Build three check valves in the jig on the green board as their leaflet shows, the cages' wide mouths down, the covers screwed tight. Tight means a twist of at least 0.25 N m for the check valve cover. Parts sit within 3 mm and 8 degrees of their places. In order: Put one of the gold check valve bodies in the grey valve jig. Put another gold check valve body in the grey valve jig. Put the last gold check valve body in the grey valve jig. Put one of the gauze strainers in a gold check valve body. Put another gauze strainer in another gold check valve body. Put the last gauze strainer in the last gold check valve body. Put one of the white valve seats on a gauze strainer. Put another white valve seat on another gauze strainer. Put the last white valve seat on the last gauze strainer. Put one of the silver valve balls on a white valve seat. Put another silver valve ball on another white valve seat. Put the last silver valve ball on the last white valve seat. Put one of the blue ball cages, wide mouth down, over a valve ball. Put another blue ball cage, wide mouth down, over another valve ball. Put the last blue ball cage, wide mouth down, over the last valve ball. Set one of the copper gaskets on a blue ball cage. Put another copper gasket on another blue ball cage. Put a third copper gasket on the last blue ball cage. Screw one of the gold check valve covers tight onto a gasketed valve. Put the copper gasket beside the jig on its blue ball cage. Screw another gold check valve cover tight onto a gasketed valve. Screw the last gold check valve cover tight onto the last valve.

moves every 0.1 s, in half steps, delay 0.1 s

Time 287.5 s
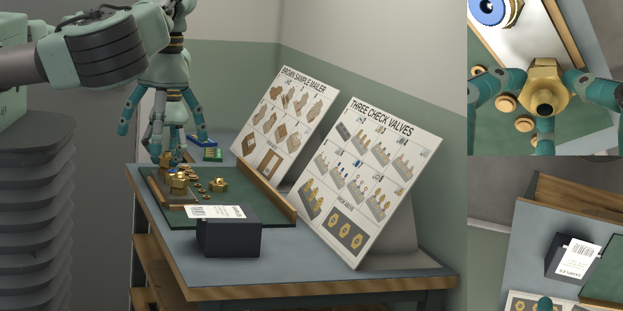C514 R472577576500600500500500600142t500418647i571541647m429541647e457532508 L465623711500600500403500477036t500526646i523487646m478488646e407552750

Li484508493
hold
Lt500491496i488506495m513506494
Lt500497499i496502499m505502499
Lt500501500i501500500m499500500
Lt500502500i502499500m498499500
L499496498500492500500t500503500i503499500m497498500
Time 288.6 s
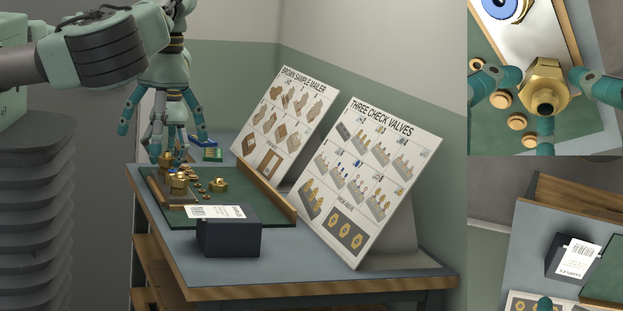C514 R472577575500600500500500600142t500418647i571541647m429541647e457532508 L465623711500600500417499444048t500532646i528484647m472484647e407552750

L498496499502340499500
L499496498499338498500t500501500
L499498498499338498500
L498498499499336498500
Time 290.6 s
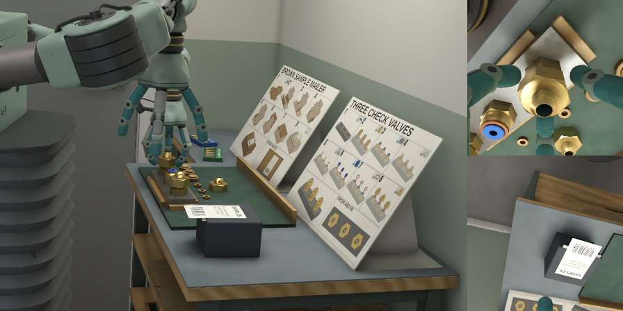C514 R472577575500600500500500600142t500418647i571541647m429541647e457532508 L465623711500600500477500597050t500533646i528484647m471484647e406558750

L498496499500386500500
L498498499500432500500
hold
hold
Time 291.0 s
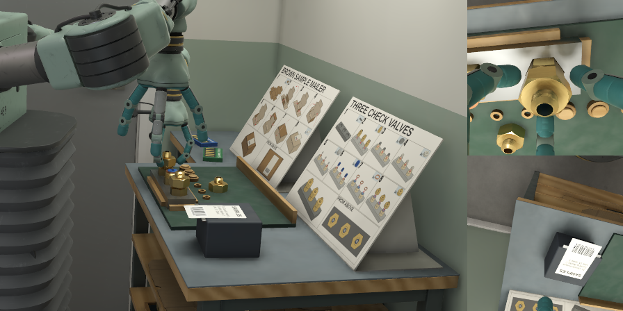C514 R472577575500600500500500600142t500418647i571541647m429541647e457532508 L465623711500600500433500574050t500533646i528484647m471484647e406559750

hold
L499496498
Lt500497500i496502500m504502500
Lt500496500m505503500
L498496499500502500500t500496500i496502500m505503500
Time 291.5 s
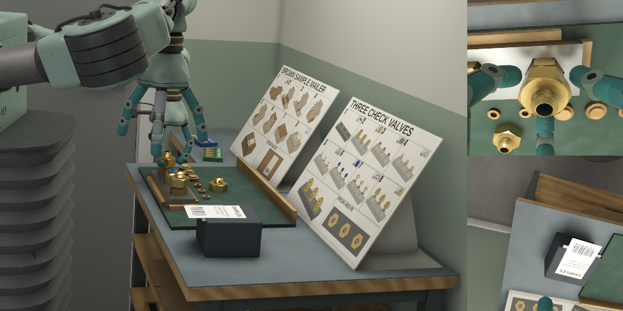C514 R472577575500600500500500600142t500418647i571541647m429541647e457532508 L465623711500600500432500574044t500531646i526485647m474485647e407559750

Lt500496500i496502500m505503500
L498496499500510500500t500496500i496502500m505503500
L498498499500548500500t500496501i500501500m501500500
L498498499500594500500t500499500i497502499m504502499
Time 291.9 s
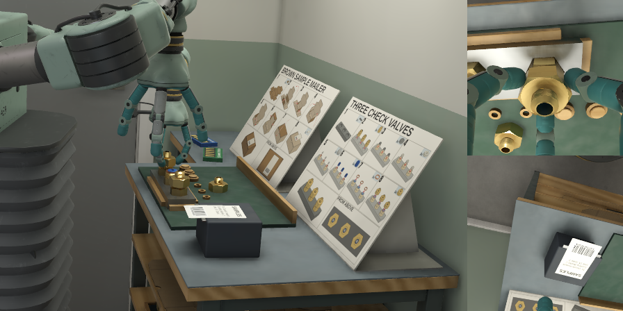C514 R472577575500600500500500600142t500418647i571541647m429541647e457532508 L465622711500600500437500578039t500527647i524486647m476487648e406559750

L498498499500634500500t500494497i490506496m511505495
L497498497500654500500t500489495i484510493m517509492
L498496499500660500500t500488495i483511492m519510491
L498496499500662500500e510490497
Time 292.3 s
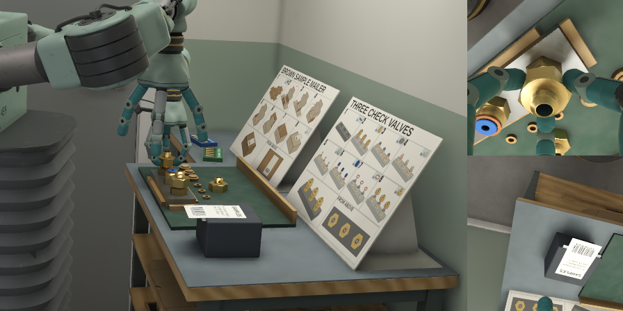C514 R472577575500600500500500600142t500418647i571541647m429541647e457532508 L465623711500600500506500600036t500526646i523486646m477488647e407558750

L498496499502662499500
L498496499502664499500m519508491
L498496499499664498500
L498496499500664500500
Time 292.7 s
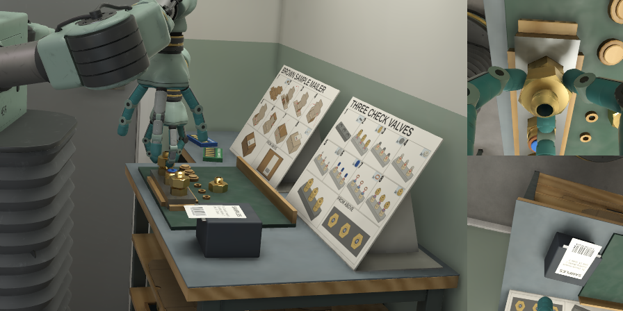C514 R472577575500600500500500600142t500418647i571541647m429541647e457531508 L465623711500600500580500559036t500526646i523487646m477488646e407556750

L498496499500662500500
L498496499500662500500e508488500
L498496499500664500500
L498496499500664500500
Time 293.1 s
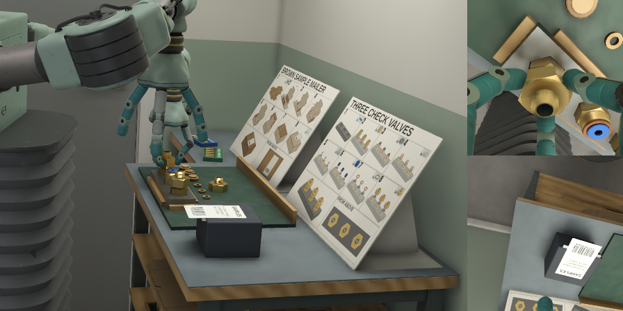C514 R472577575500600500500500600142t500418647i571541647m429541647e457532508 L465623711500600500597500477036t500526646i523487646m478488646e407555750

L498496499500664500500
L498496499500664500500
L499496498500664500500
L499496498500664500500
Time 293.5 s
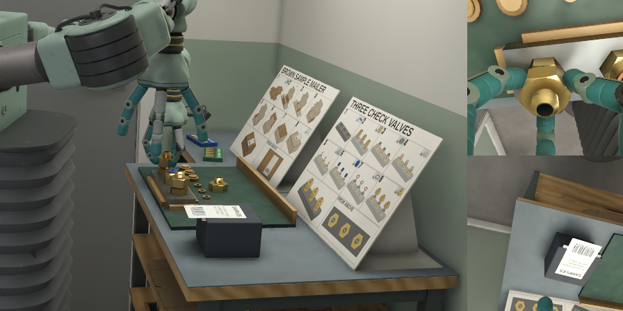C514 R472577576500600500500500600142t500418647i571541647m429541647e457532508 L465623711500600500544500410036t500526646i523487646m478488646e407554750

L499496498500662500500
Re501500502 L498496499500662500500e506488498
L498496499500662500500
L498496499500664500500
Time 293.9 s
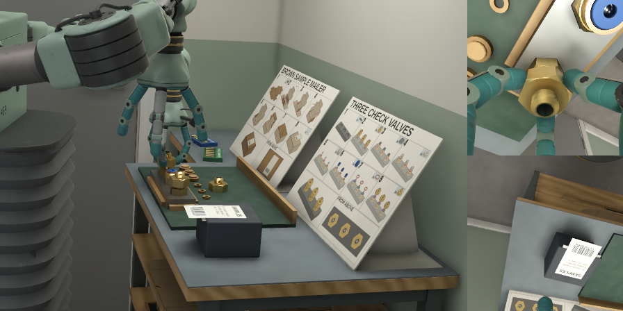C514 R472577576500600500499500600142t500418647i571541647m429541647e457531508 L465623711500600500460500408036t500526646i523487646m478488646e407553750

L499496498500664500500
L499496498500656500500t500488495i483509492m518508492
L498496499500616500500
hold
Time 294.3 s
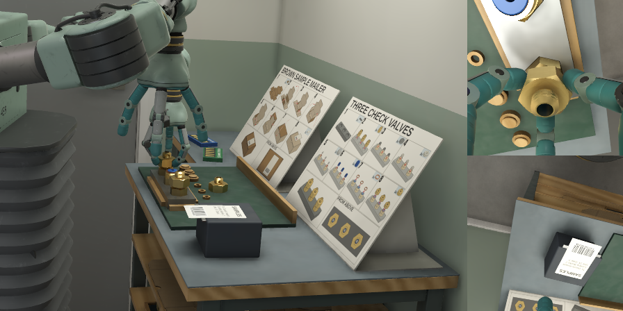C514 R472577576500600500500500600142t500418647i571541647m429541647e457531508 L465623711500600500406500467036t500526646i523487646m478488646e407552750

hold
hold
hold
hold
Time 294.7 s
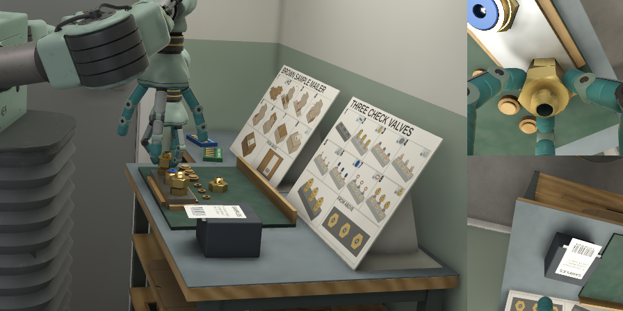C514 R472577575500600500500500600142t500418647i571541647m429541647e457531508 L465623711500600500402500478037t500527646i523486647m477487647e407552750

Lt500491497i487507495m514506495
Lt500497499i495502499m505502499
Lt500501500i501500500m499500500
L499496498500494500500t500502500i502499500m498499500
L499496498500452500500t500503500i503499500m498499500
L499496498500404500500t500504500i503498500m497498500
L498496499500364500500t500504500i503498500m496497500e505502496
L498498499500346500500
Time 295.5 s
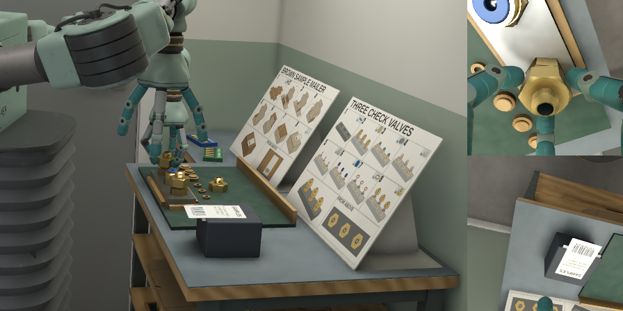C514 R472577576500600500500500600142t500418647i571541647m429541647e457531508 L465623711500600500412500452045t500531646i527485647m474486647e407552750

L498498499500340500500
L498498499500338500500
L498496499500338500500
L498496499500338500500
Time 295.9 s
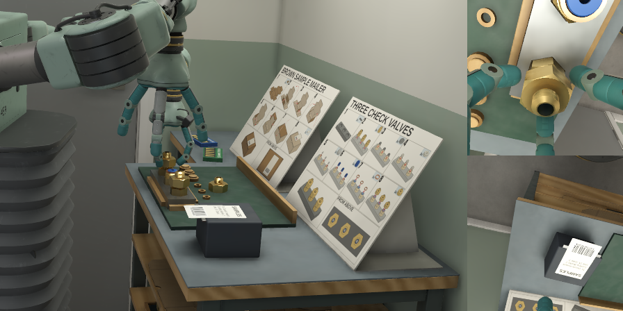C514 R472577575500600500500500600142t500418647i571541647m429541647e457531508 L465623711500600500478500403049t500533646i528484647m472484647e407553750

L498496499500338500500
L497496497500336500500
L497498497502336499500e508502500
L499498496502336499500
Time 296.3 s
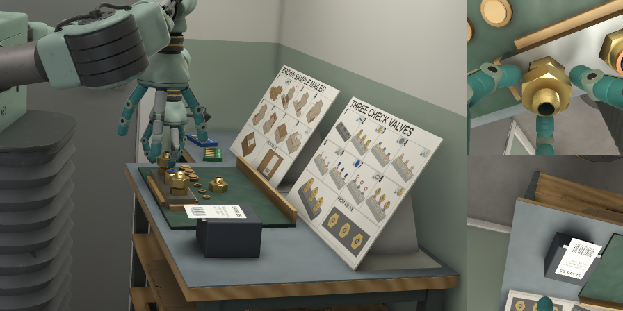C514 R472577576500600500500500600142t500418647i571541647m429541647e457531508 L465623711500600500560500420049t500533646i528484647m472483647e407555750

L499498498502338499500
L499496498500338500500
L498496499500338500500
L498496499500336500500
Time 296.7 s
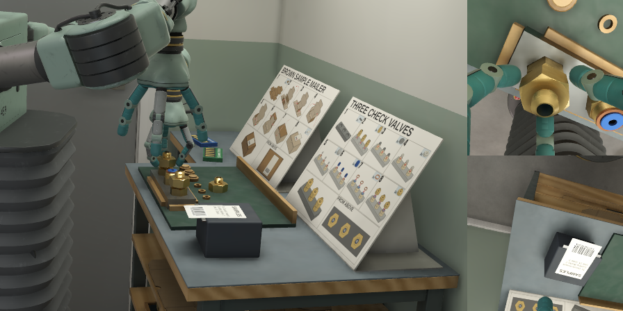C514 R472577575500600500500500600142t500418647i571541647m429541647e457531508 L465623711500600500600500495049t500533646i528484647m472483647e407555750

L498496499500336500500
L498498499500336500500
L498498499500338500500
L498498499500338500500e504504499
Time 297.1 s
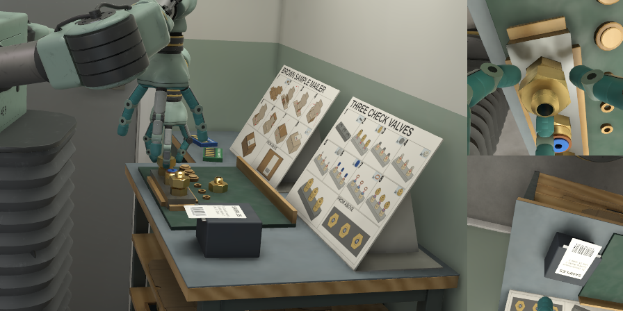C514 R472577575500600500500500600142t500418647i571541647m429541647e457531508 L465623711500600500568500573049t500533646i528484647m472483647e407557750

L499496498500338500500
L499496498500336500500
L499496498500336500500
L497498497500344500500
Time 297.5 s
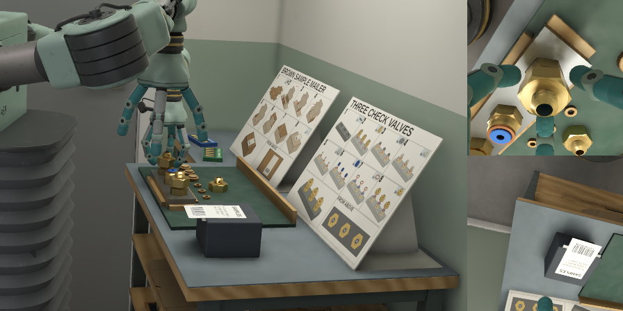C514 R472577576500600500500500600142t500418647i571541647m429541647e457531508 L465623711500600500488500599049t500533646i528484647m472483647e407558750

L497498497500386500500
L497496497500434500500
hold
hold
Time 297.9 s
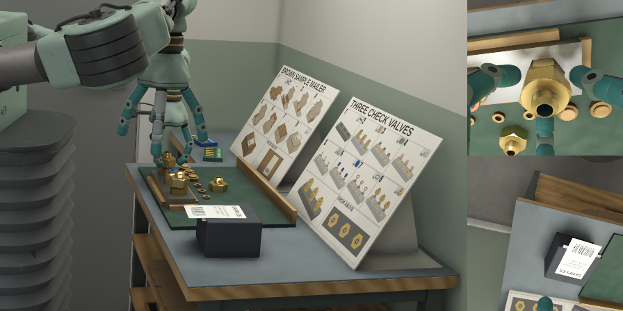C514 R472577576500600500500500600142t500418647i571541647m429541647e457531508 L465623711500600500434500575049t500533646i528484647m472483647e406559750

hold
L498498499
Lt500497501i496502500m505503500
Lt500496501i495503500
Lt500495500i495503500m505503500
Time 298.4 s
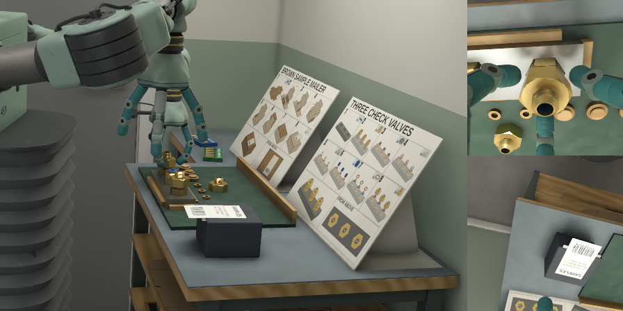C514 R472577575500600500500500600142t500418647i571541647m429541647e457531508 L465623711500600500433500574046t500531647i527485647m474485647e406559750

Lt500494500i495503500m505503500
L498496499502508499500t500494500i499501500m501501500
L498496499502548499500t500498499i497501499m503502499
L499498498502596499500t500494497i491505496m509505496
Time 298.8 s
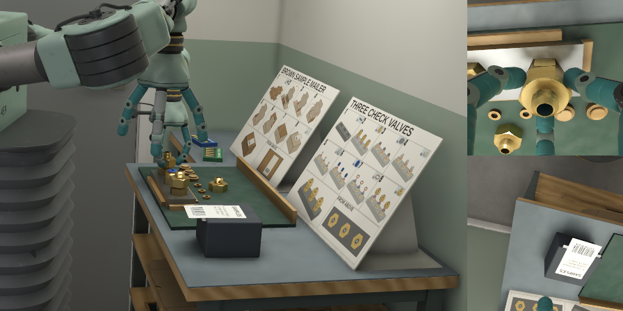C514 R472577575500600500500500600142t500418647i571541647m429541647e457531508 L465623711500600500434500575039t500527648i524486648m476486648e406559750

L499498498500634500500t500490495i485510493m516509493
L499498498500654500500t500487495i482512491m520510491e506486500
L499496498500660500500t500487495
L498496499500662500500m518509492
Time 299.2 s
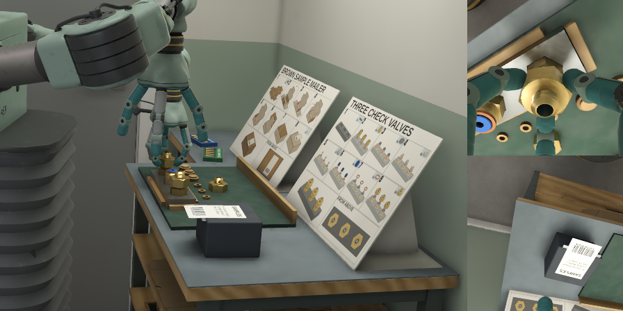C514 R472577576500600500500500600142t500418647i571541647m429541647e457531508 L465623711500600500496500600036t500526646i523487647m477487647e407557750

L498496499500662500500
L498496499500662500500
L498496499500664500500
L498496499500664500500
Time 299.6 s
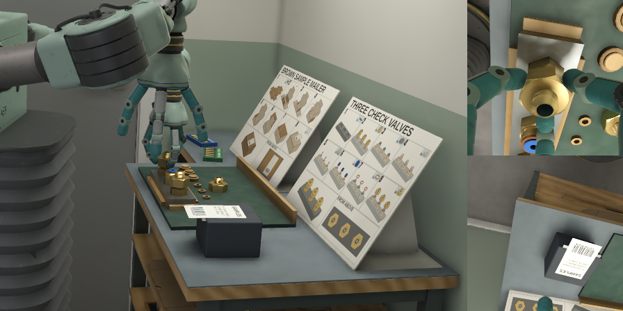C514 R472577575500600500500500600142t500418647i571541647m429541647e457531508 L465623711500600500573500568036t500526646i523487647m477487647e407556750

L498496499500664500500
L498496499500664500500
L498496499500664500500
L498496499500664500500e508488500
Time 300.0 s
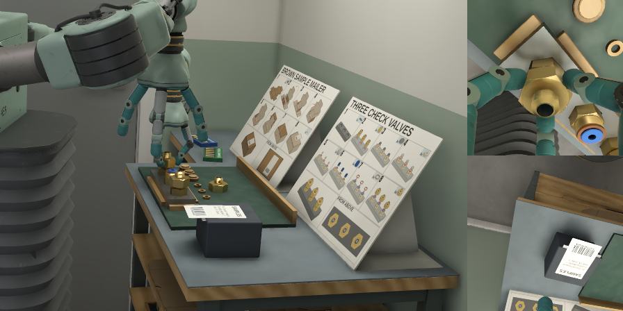C514 R472577575500600500500500600142t500418647i571541647m429541647e457531508 L465623711500600500599500487036t500526646i523487647m477487647e407556750

L498496499500662500500
L498496499499662498500
L498496499499662498500
L498496499500664500500
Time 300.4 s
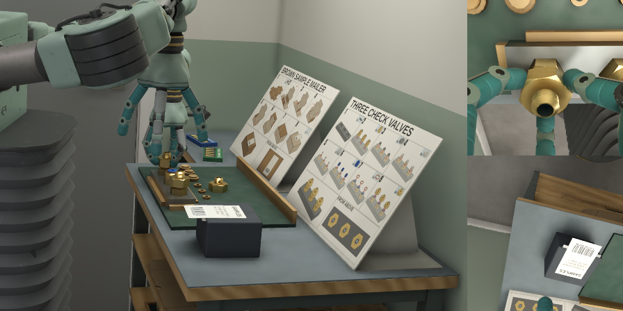C514 R472577576500600500500500600142t500418647i571541647m429541647e457531508 L465623711500600500554500416036t500526646i523487647m477487647e407554750

L498496499500664500500
L499496498500664500500
Re501500502 L498496499500664500500e508488498
L498496499500664500500
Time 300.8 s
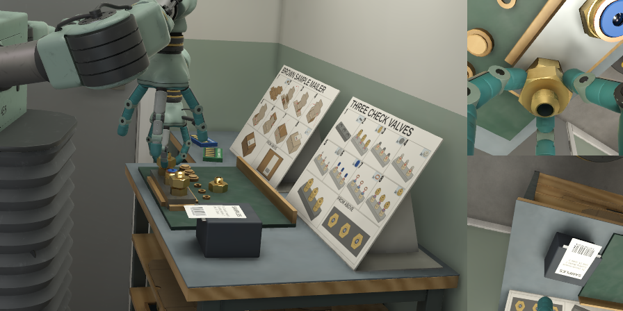C514 R472577576500600500500500600142t500418647i571541647m429541647e457531508 L465623711500600500470500405036t500526646i523487647m477487647e407553750

L498496499500664500500
L498496499500654500500
L498496499500614500500
hold
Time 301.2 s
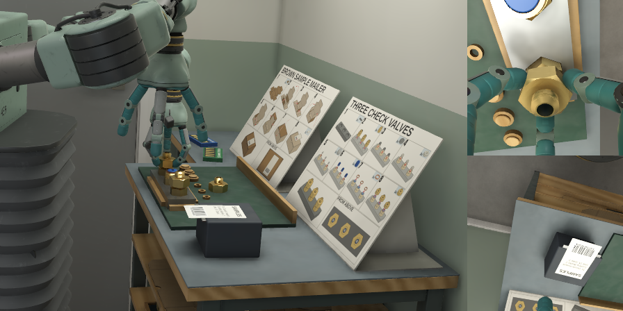C514 R472577575500600500500500600142t500418647i571541647m429541647e457531508 L465623711500600500408500460036t500526646i523487647m478487647e408552750

L498496499500528500500
Li482509492m518508492
hold
hold
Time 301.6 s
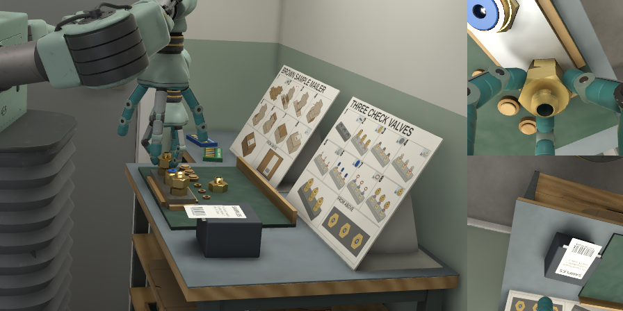C514 R472577575500600500500500600142t500418647i571541647m429541647e457531508 L465623711500600500402500478036t500526646i523487647m478487647e408552750

Lt500490496i487507494m514507494
Lt500497499i495503499m505502499
Lt500501500i501500500m499500500
L499496498500492500500t500502500i502499500m498499500
L499496498500452500500t500503500i502498500m497498500
L498496499500404500500t500504500i503498500m497498500
L498496499502366499500t500505500i504498500m496498500
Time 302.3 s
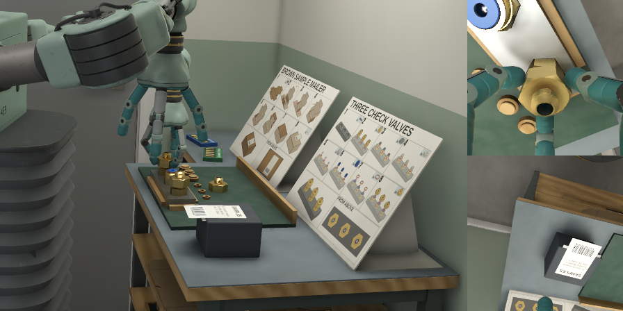C514 R472577576500600500500500600142t500418647i571541647m429541647e457531508 L465623711500600500405499468042t500529647i525486647m475485647e408552750

L498498499502346499500t500503500i503498500
L498498499502340499500e503506497
L498498499499338498500
L498496499499338498500
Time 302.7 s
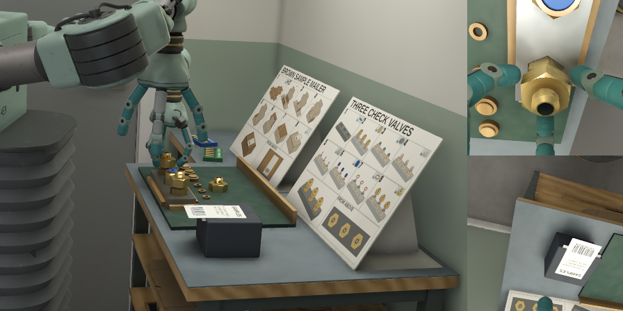C514 R472577576500600500500500600142t500418647i571541647m429541647e457531508 L465623711500600500457500410050t500533647i529483647m472484647e407553750

L497496497500338500500
L499496496500336500500
L499498496500336500500e508504498
Re503508503 L499498498500336500500
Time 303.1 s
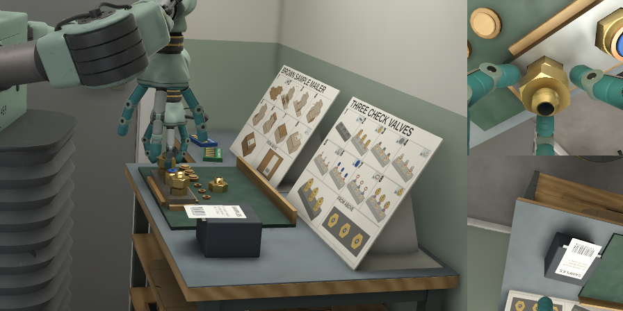C514 R472577576500600500500500600142t500418647i571541647m429541647e457531508 L465623711500600500542500409050t500533647i529483647m472484647e407555750

L498496499500338500500
L498496499500338500500
L498496499500338500500e504506499
L498496499502336499500
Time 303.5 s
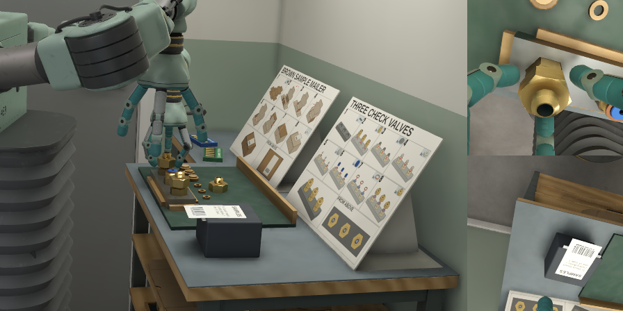C514 R472577575500600500500500600142t500418647i571541647m429541647e457532508 L465623711500600500596500473050t500533647i529483647m472484647e407556750

L498498499502336499500
L498498499500336500500
L499498496500338500500
L498496499500338500500
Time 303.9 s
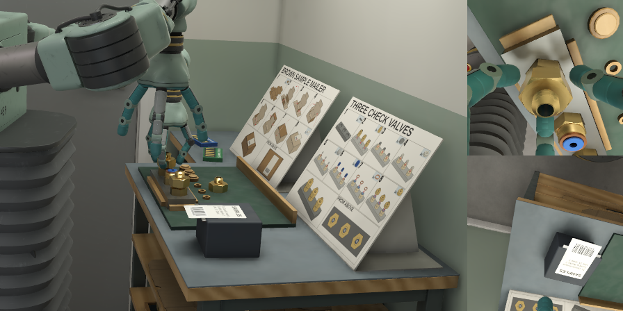C514 R472577575500600500500500600142t500418647i571541647m429541647e457532508 L465623711500600500582500557050t500533647i529483647m472484647e407557750

L498496499500338500500e506504498
L498496499500336500500
L499496498500336500500
L499498498500336500500
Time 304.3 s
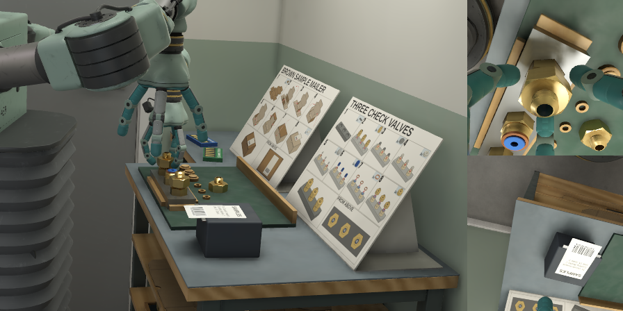C514 R472577575500600500500500600142t500418647i571541647m429541647e457532508 L465623711500600500510500600050t500533647i529483647m472484647e407558750

L499498498500346500500
L498498499500386500500
L498496499500434500500
L498496499500472500500
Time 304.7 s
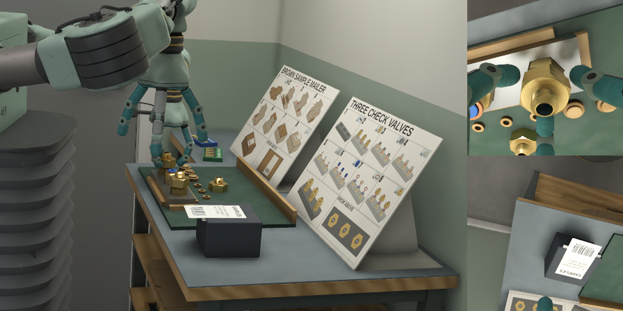C514 R472577575500600500500500600142t500418647i571541647m429541647e457532508 L465623711500600500438500579050t500533647i529483647m472484647e407559750

hold
hold
hold
Lt500496500i495503500m505503500
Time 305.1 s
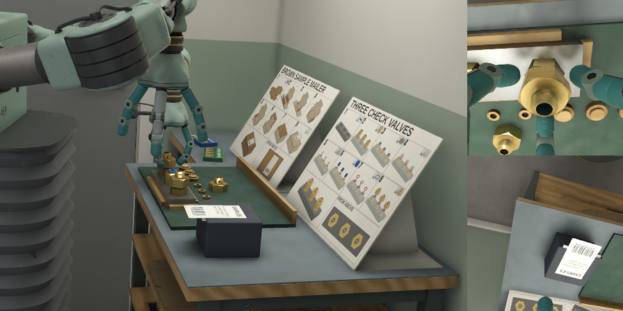C514 R472577575500600500500500600142t500418647i571541647m429541647e457532508 L465623711500600500433500574050t500533647i529483647m472484647e407559750

Lt500495500
Lt500495500i495503500m505503500
L497498497500508500500t500495500i495503499m506503499
L497498497500544500500t500495500i499501499m506503499
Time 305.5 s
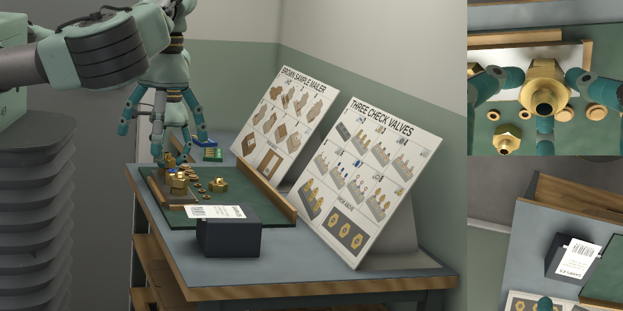C514 R472577575500600500500500600142t500418647i571541647m429541647e457532508 L465623711500600500433500574039t500528647i524486647m476486647e407559750

L497498497500586500500t500497499i494503498m506503498
L498496499500620500500t500489495i484510493m516509493
L498498499500636500500t500484493i479513490m521512489e504488501
L498496499500642500500m521511489
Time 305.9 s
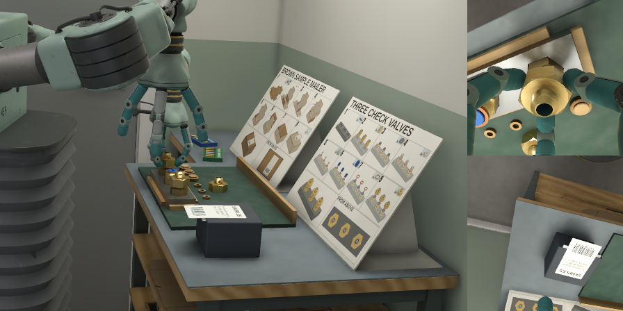C514 R472577576500600500500500600142t500418647i571541647m429541647e457532508 L465623711500600500479500598036t500526646i522486647m477488647e407558750

L498496499500644500500
L498496499499646498500m522511489
L498496499499646498500i480513490
L498496499499646498500t500484493i479513489
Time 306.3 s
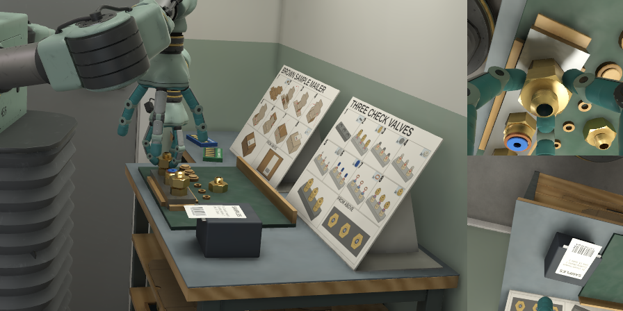C514 R472577575500600500500500600142t500418647i571541647m429541647e457532508 L465623711500600500553500585036t500526646i522487647m477488647e407557750

L498496499502646499500m523512488
L498496499502646499500t500481492i477515487m526513486
L498496499502646499500t500480491i474516485m528514484
L498496499500644500500e506488500
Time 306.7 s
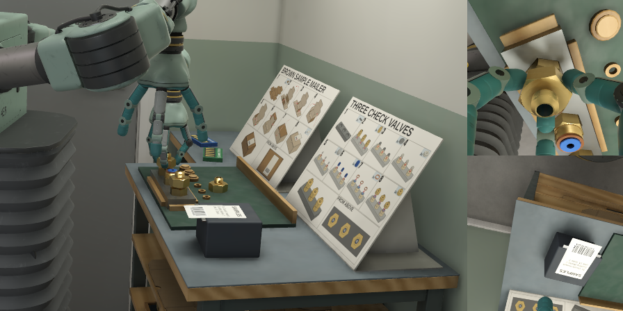C514 R472577575500600500500500600142t500418647i571541647m429541647e457532508 L465623711500600500597500523035t500526646i522487646m478488647e407556750

L498496499500644500500
L498496499500644500500t500479490
L498496499500646500500
L498496499500646500500
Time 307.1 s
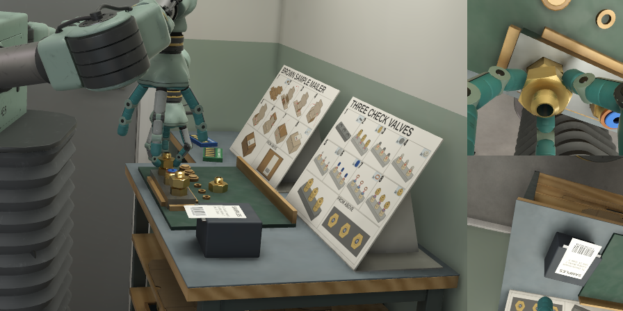C514 R472577576500600500500500600142t500418647i571541647m429541647e457532508 L465623711500600500586500449035t500526646i522487646m478488646e407555750

L498496499500646500500
L498496499500646500500
L498496499500646500500
L498496499500646500500
